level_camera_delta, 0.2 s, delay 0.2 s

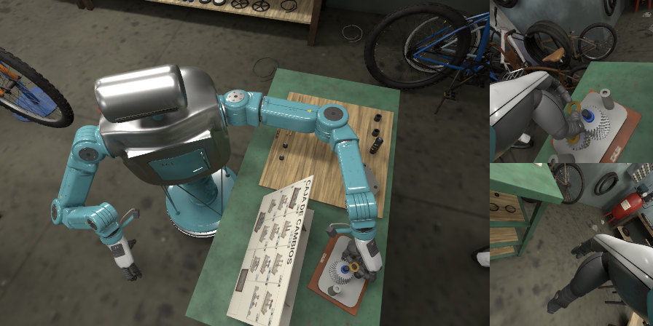R -435 1009 208, -3 100 9, 26 10 -96, 96, tips 15 -12 123, 21 106 124, 4 106 125. L 266 894 152, -19 98 -11, -60 -3 80, 12, tips 18 -28 107, 18 -64 108, 7 -45 65. Base. Camera 1026, -5 87 49, 100 6 0

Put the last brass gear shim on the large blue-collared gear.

R500500500500500500500 L487513501500500501488t500498499i500504498m500500500 B500500500
